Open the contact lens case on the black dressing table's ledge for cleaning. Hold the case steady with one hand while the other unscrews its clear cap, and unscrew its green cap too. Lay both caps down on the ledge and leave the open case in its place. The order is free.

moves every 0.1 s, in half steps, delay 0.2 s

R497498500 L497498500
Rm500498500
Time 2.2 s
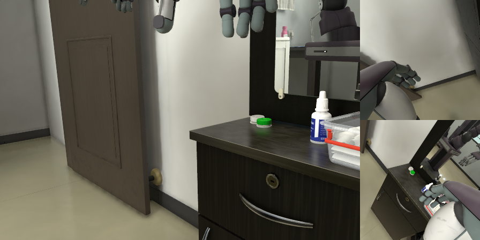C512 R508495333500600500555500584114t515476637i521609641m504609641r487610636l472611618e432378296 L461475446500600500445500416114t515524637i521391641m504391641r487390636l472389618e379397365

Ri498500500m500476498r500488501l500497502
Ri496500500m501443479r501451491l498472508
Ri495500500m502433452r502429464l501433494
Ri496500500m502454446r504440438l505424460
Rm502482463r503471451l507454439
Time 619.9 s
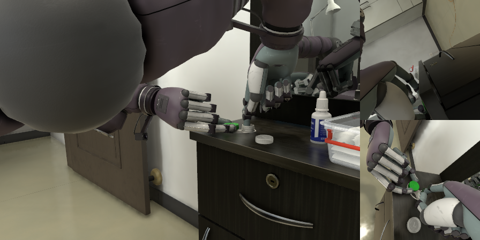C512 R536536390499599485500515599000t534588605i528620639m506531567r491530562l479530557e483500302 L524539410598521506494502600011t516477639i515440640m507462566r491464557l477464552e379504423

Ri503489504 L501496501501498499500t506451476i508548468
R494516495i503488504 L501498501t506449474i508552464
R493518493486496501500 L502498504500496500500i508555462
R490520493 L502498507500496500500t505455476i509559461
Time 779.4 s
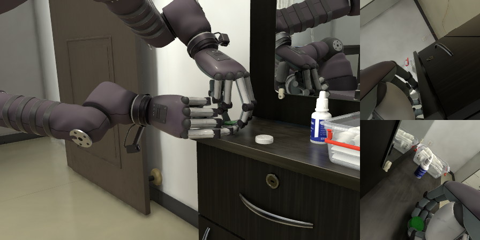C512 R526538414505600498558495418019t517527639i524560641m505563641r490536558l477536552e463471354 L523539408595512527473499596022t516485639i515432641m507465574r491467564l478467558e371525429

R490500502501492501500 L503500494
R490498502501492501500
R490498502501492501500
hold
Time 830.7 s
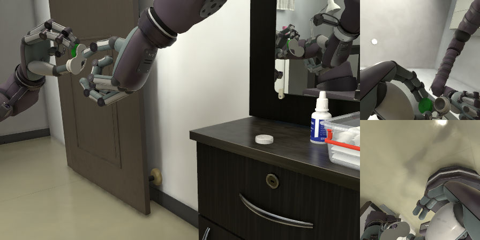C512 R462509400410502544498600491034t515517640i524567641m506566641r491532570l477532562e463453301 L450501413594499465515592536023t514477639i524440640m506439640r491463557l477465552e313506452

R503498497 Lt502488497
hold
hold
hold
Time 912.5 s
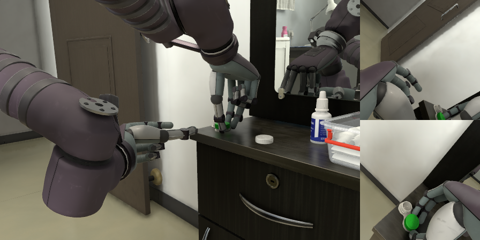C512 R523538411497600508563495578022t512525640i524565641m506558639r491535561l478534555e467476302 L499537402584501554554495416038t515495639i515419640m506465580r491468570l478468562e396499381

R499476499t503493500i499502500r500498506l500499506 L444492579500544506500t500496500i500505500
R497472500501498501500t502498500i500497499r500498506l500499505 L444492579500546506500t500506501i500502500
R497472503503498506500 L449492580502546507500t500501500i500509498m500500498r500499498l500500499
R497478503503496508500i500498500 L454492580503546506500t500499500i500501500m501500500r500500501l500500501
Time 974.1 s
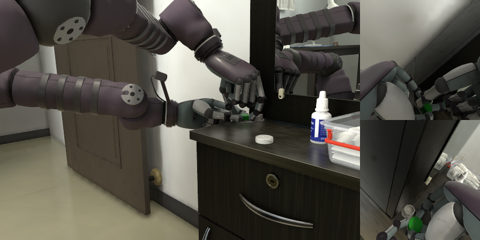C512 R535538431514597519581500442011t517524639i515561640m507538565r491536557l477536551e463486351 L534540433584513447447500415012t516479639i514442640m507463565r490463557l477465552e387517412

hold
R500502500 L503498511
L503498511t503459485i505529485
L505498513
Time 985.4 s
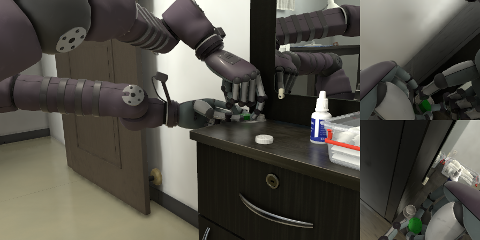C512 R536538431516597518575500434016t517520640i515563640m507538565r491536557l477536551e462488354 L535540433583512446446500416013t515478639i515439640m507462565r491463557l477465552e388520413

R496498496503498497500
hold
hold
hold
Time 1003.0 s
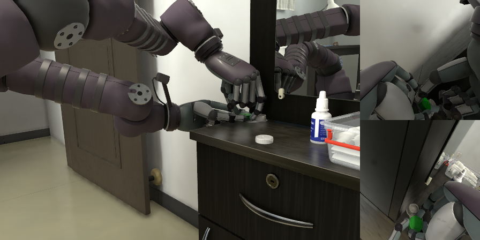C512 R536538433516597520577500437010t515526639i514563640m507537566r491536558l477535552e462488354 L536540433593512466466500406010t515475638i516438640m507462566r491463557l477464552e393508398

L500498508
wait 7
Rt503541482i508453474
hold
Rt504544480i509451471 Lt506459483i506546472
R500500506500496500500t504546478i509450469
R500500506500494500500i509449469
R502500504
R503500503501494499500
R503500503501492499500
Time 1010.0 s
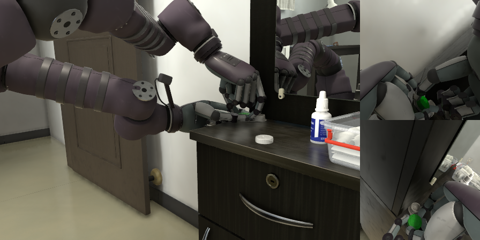C512 R535539433513597521585500447008t521528638i513564638m507537566r491536558l477535552e463485350 L536540433596512473473500404009t515473638i516437640m507462566r491463557l477464551e396508393

R506500500501512499500t497529489i506464486 L493502510500516500500t503471491i504535484
R504498498501514499500t497526491i506467489 L495500509500518500500t503474492i504532486
R503500497501516501500t497525492i505471490 L495502506500520500500t502476493i503529488
R500500497501516501500t498525492i504476491 L494502500500520500500t502476493i505525490
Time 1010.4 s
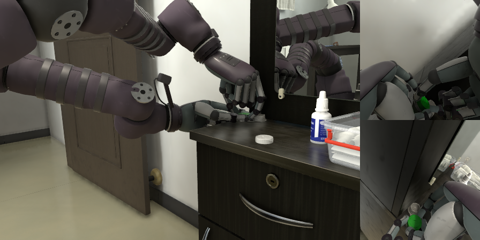C512 R536538433515597521583499444010t521526639i513562639m507538565r491536557l477536552e462485351 L536540433594512469469500405009t515474638i515438640m507462565r491463557l477464551e394508396

R498500496500516500500t499525492i504478491e501520517 L493502499500520500500t502477494i505524491
R497500494500516500500t500524493i504479492 L493500499500520500500t501478494i504523491
R497500494500512500500 Li503523491
Rt500523494i504480493 L494498500t500479494
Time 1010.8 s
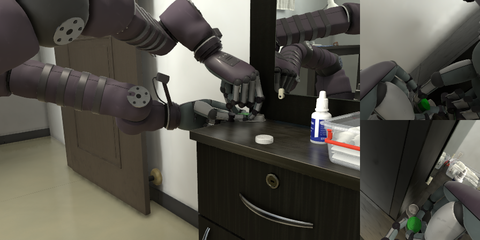C512 R536538433517597520577500436012t518522639i513560640m507538565r491536557l477536552e462487354 L536540434590512458458500409011t516476639i516438641m507462565r491463557l477464551e391511405

Li503522491
Ri503481493
Rt501523494
Ri503482493 Li503522492
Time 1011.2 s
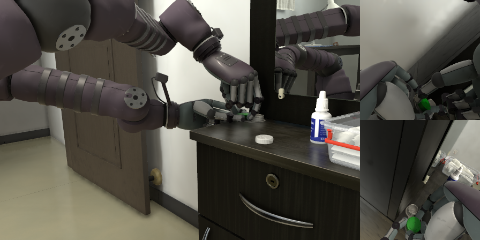C512 R535538433517597519574500433013t519521640i515559640m507538565r491536557l477536552e462488355 L535540434588512454454500411011t515476639i515438640m507462565r491463557l477464551e390513407

hold
hold
L499498499
Lt499480495
hold
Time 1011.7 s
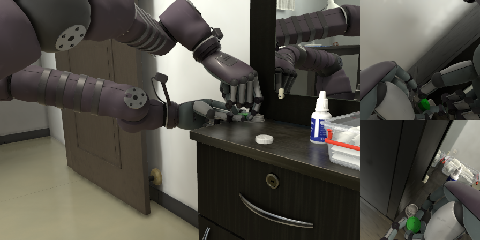C512 R535538432517597519574500433013t520521640i515559640m507538565r491536557l477536552e462488355 L535540434588512454454500411011t515476639i514438641m507462565r491463557l477464551e390513407

L496498499
L497498500500500500500
Rt502523494
hold
hold
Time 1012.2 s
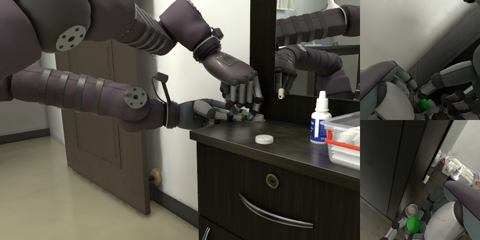C512 R535538433517597519574500433013t520521640i515559640m507538565r491536557l477536552e462488355 L535540434588512454454500411011t514476639i514438641m507462565r491463557l477464551e390513407

L497498497
Rt500522494i501483494 Lt500489498i502511497
Lt501500500i500501500
Rt501521495i502484495 Lt500502500i500498500
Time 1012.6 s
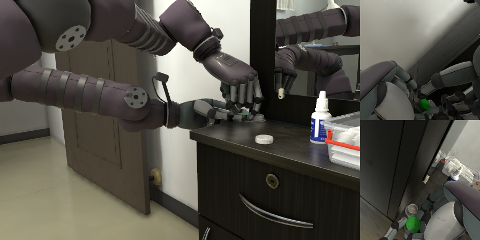C512 R535538433517597519574500433013t521521640i516559640m507538565r491536557l477536552e462488355 L536539434588512454454500411011t514476639i514438641m507462565r491463557l477464551e390513407

Ri503485495 Lt500504500i500496500
Rt501520495 Lt500505500i500496499m500501504r500502503l500501503
Ri502484494 Li500497499m500501507r500502506l500502505
Lm500501507r500502506l500502505
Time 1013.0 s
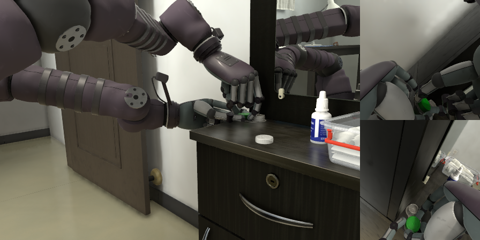C512 R536538432517597519574500433012t522522640i515560640m507538565r491536557l477536552e462488355 L535540434588512454454500411016t514480640i515434641m507462565r491463557l477464552e390513407

Li500501500m500500507r500501507l500501506
Lm500501507r500502506l501501505
Lm500501506r500502505l501502505
Lm500501504r500501503
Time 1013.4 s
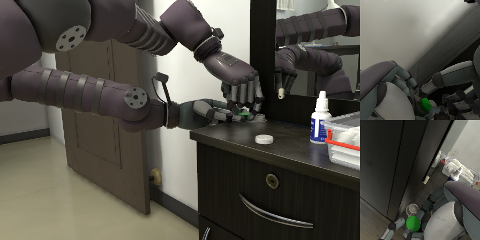C512 R536538432517597519574500433012t522522640i514560640m507538565r491536557l477536552e462488355 L535540434588512454454500411020t515483640i515433640m507463574r491466566l477466559e390513407

hold
R497500500500498500500 Lr500500501
R497500497500496500500 L496500499500504500500
R498500496500492500500 L496500496500506500500
R500500494500488500500 L497500497500508500500
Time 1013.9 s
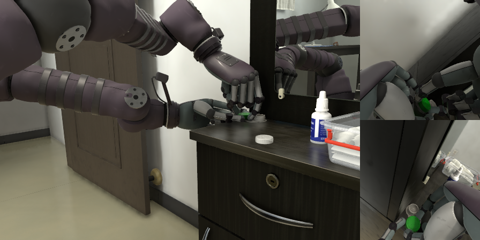C512 R536538432517597519574500433012t522522640i514560640m507538565r491536557l477536552e462488355 L535540434588512454454500411019t515483640i515434641m507465579r491468570l478468562e390513407

R500500494500484500500 L498498496500508500500
R503500494500484500500 L499498499500508500500
R503500494501484501500 L500498497500508500500
R503500494501484501500
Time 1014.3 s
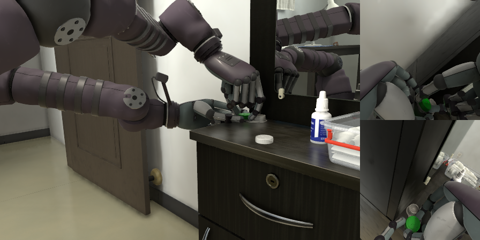C512 R536538432516597520579499438012t523522640i514559640m507538565r491536557l477536552e462486352 L535540433586513450450500413019t515483640i515433641m507465579r491468570l478468562e389515409

R501500493501484501500 L500496497499506499500
R500500494500484500500t498519495 L498496496500506497500
R500500494500484500500 L499496499501506499500
R500500497500488500500 L497498500500506500500
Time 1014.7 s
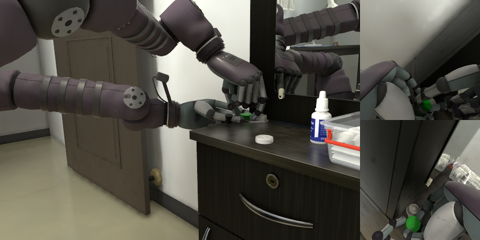C512 R537538431514597522584500445012t523522640i514559640m507538565r491536557l477536552e463484348 L536540433584512447447500415019t515483640i515434641m507465579r491468570l478468562e389518411

R500500497501490501500
hold
Li501499500
Li501498500
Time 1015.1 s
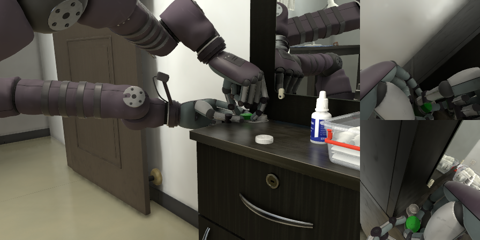C512 R537538430513597523587500451012t523522640i514559640m507538565r491536557l477536552e464483345 L536540433583512445445500417018t515483640i515435640m507465579r491468570l478468562e388523412

R497500500500500500500
Li500498501
Li500497501
hold
hold
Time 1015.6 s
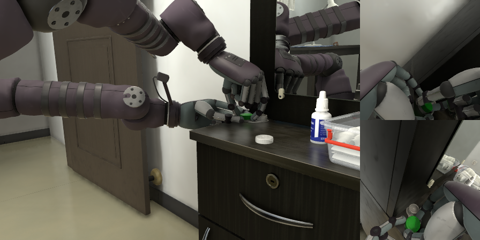C512 R537538430513597523587500451012t523522640i514559640m507538565r491536557l477536552e464482344 L536540433583512445445500417018t515483640i515435640m507465580r491468570l478468562e388523412

L498494496
Li499497501
R499500499 L500492494i499496501
L500492494
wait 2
L498494493501502499500t500495500i500503500
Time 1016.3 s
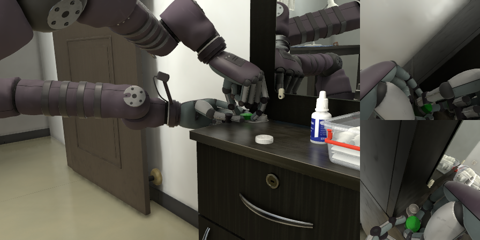C512 R537538430513597523587500452012t523522640i514559640m507538565r491536557l477536552e464482344 L536540433583512445445499417018t515483640i514435641m507465580r491468570l478468562e388523412

R497500500 Li501505500
Rt498518496i503484494 L498494493t501495500
Lt501500500i501500500
Rt498519496i503483494 Lt501494499i501507498m500500499r500500499l500500499
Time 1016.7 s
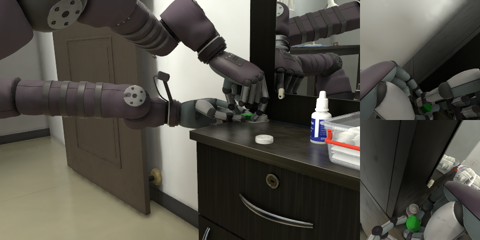C512 R537538430513597523587500451012t522522640i514560640m507538565r491536557l477536552e464482344 L536539432583512445444500417013t515479640i515437641m507465579r491468570l478468562e389523411

Lt501487497i502514495m500500496r500500496l500500497
R497500503 Lt501481496i502519493
Lt501483496m500500496r500500496l500500497
Lt502483496i502520493m500500496r500499496l500499497
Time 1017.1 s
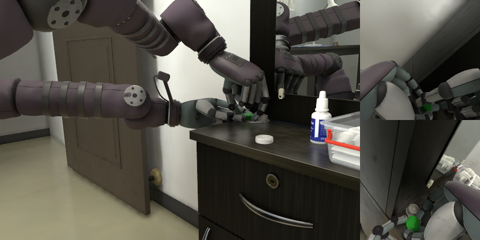C512 R537538430513597523587500451012t522522640i515560640m507538565r491536557l477536552e464482344 L536539432582512445444500417011t515478639i515438641m507465577r491468568l478468560e389523411

Lm500500496l500499497
Lm500500496r500499497l500499497
Lm500500496r500499497l500499497
hold
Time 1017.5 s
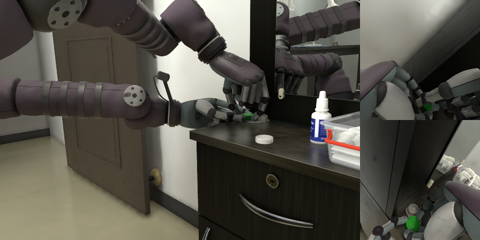C512 R537538430513597523587500451012t522522640i515560640m507538565r491536557l477536552e464482344 L536539432582512445444500417011t515477639i515439641m507464572r491467563l478467557e388523412

Lm500499496r500499497l500499497
hold
Lm500499498r500499498l499499498
hold
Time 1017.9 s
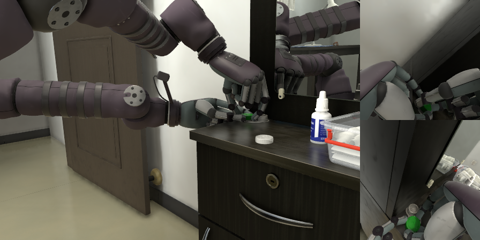C512 R537538430513597523587500451012t522522640i515560640m507538565r491536557l477536552e464482344 L536539432582512445444500417011t515477639i515439641m507464567r491465559l478466553e388523412

Li502519493m500499499r500498499l499498500
hold
R499498499500500500500
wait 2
R497498500
R499498499t500519495i502483493
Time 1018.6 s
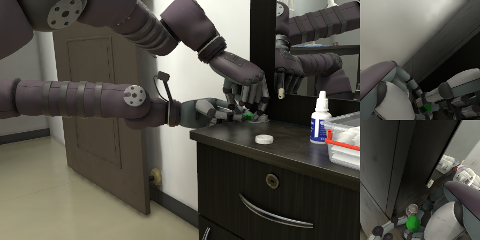C512 R537538430513597522587500451012t522522640i515560640m507538565r491536557l477536552e464482344 L536539432582512445444500417012t515477639i515439641m507462565r491463558l477464552e388523412

hold
hold
R497498500
hold
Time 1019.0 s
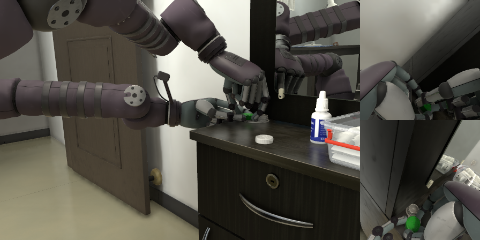C512 R537538430513597522587500451012t523522640i514559640m507538565r491536557l477536552e464482344 L536539432582512445444500417012t515477639i515439641m507462565r491463558l477464552e388523412

hold
R499498499
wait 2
Rt499511498i501490497
Rt500502500i500498500
Rt500498500i500502500
Rt500497500i500504500
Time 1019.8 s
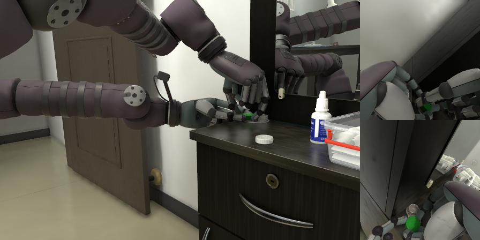C512 R537538430513597522587500451012t523522640i514559640m507538565r491536557l477536552e464482344 L536539432582512445444500417012t515478639i515439641m507462565r491463558l477464552e388523412

Rt500497500i500504500
hold
Ri500502500
hold
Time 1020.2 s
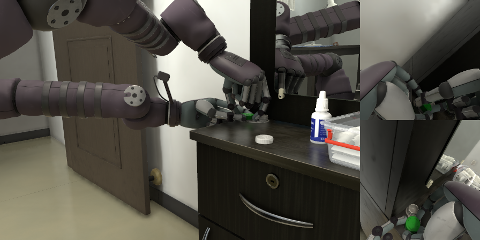C512 R537538430513597522587500451017t523518640i514562640m507538565r491536557l477536552e464482344 L536539432582512445444500417012t516478640i515439641m507462565r491463558l477464552e388523412

Ri501502500
hold
hold
hold
hold
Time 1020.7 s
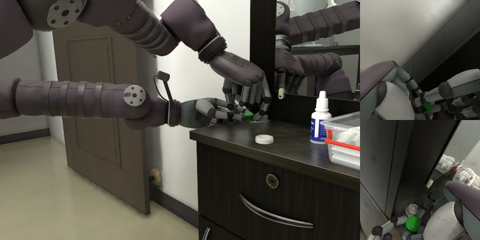C512 R537538430513597522587500451020t523517640i515564640m507538565r491536557l477536552e464482344 L536539432582512445444500417012t516478640i515439641m507462565r491463558l477464552e388523412

Re493494507
Re488488511
Ri499501500e482484514
R497498503500504500500
R496498504500512500500
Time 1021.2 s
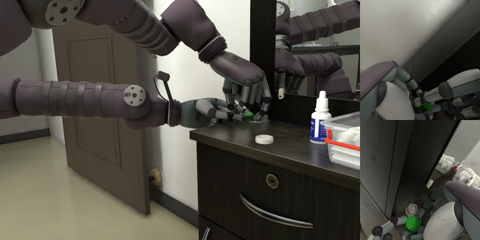C512 R537538430513597523587500451020t523517640i515564640m507538565r491536557l477536552e463481344 L536539432582512445444500417012t516478640i515439641m507462565r491463558l477464552e388523412

R495500506500522500500i500500501
R496500504500532500500
R496498504500538500500
R497498503500540500500
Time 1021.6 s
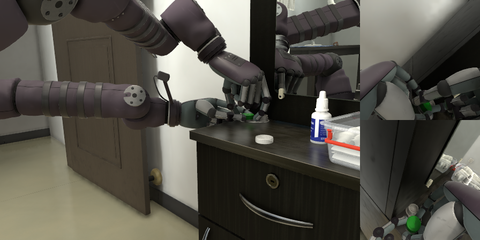C512 R537538430514597522583500445020t523517640i514565640m507538565r491536557l477536552e461482349 L536539432582512445444500417012t516478640i515439641m507462565r491463558l477464552e388523412

R497498503500540500500
R497498503500540500500
R497498503499540499500
R497498503499538499500
